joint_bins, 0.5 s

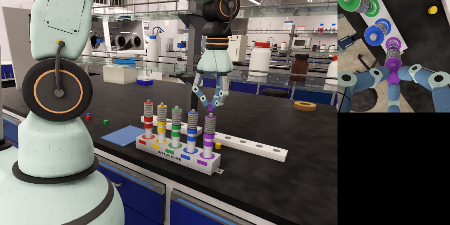R joints 32 1 120 6 51 26, 307 -191 1030, 0 0 -100, 48 -87 0, 13, tips 0 -15 145, 13 7 144, -12 7 144. Torso joints 260. Base. Camera -284 -437 1205, 79 53 -31, 56 -83 2

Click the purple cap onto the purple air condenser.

128 132 132 129 120 127 0 128 128 128 128 128 128 128 128 128 128 128 128 128
